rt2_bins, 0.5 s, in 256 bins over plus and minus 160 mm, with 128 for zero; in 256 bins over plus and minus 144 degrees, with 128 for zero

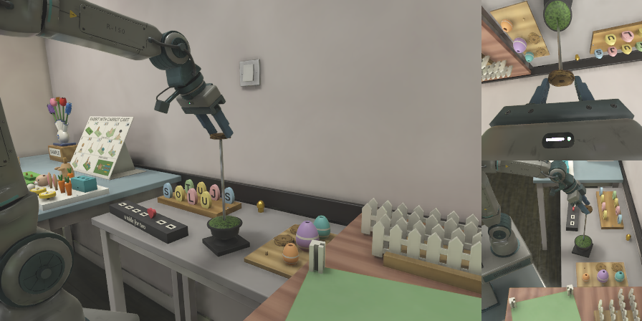R 420 -242 307, 48 -32 -81, 56 83 0, 50. Base. Camera -323 -451 381, 96 20 -19, 20 -98 -4

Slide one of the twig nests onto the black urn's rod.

0 129 128 59 128 128 128 156 128 128 128
